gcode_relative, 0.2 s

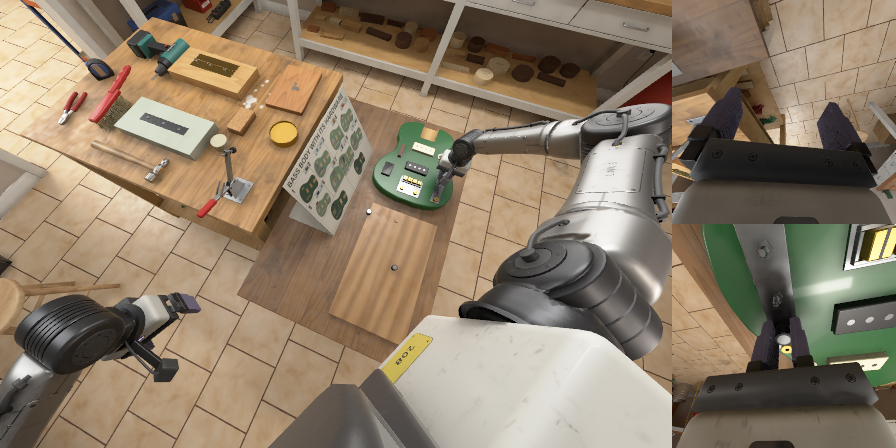R 282 -661 65, 0 0 -100, 91 42 0, 18. L 400 239 315, 0 0 -100, 0 100 0, 94. Base. Camera 201 -36 809, 26 -23 -94, -66 -75 0

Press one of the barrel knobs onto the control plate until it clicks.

T1 G91 G1 X-0.4 Y0.1 Z-5.2 A0.0 B0.0 C0.0 S0.3
